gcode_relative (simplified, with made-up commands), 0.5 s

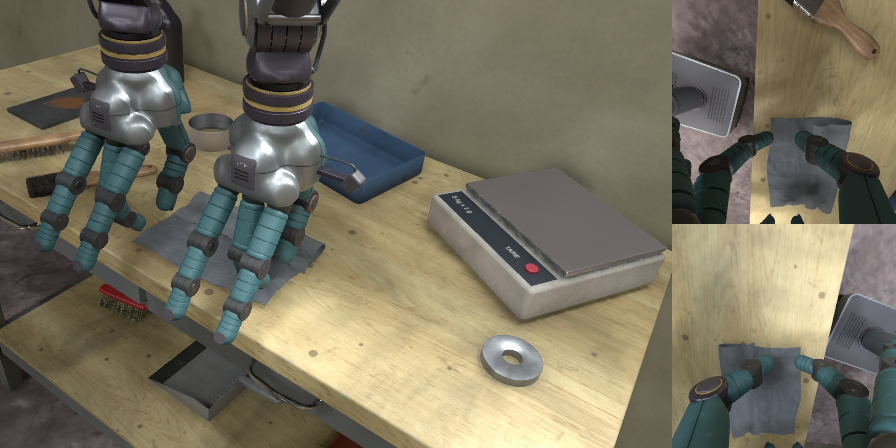R 697 55 62, 2 0 -100, -94 -34 -2, 36, tips 0 -34 232, 37 161 210, 0 30 235, -37 164 207. L 622 269 65, 1 1 -100, 94 34 1, 35, tips 0 33 232, 37 -164 207, 0 -30 235, -37 -164 206. Camera 271 -470 604, 59 57 -57, 74 -67 10

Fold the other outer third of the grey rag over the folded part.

T1 G91 G1 X-6.5 Y-3.6 Z0.8 A0.0 B-0.1 C-0.1 S35.9
T2 G91 G1 X-6.7 Y-2.0 Z-0.2 A0.0 B0.0 C0.0 S35.9
